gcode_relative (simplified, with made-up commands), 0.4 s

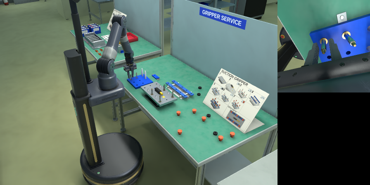R 358 227 50, 0 0 -100, 100 1 0, 28. Base. Camera -440 -1590 1140, 36 76 -54, 89 -46 -5

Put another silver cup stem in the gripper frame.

G91 G1 X0.2 Y-0.4 Z-0.8
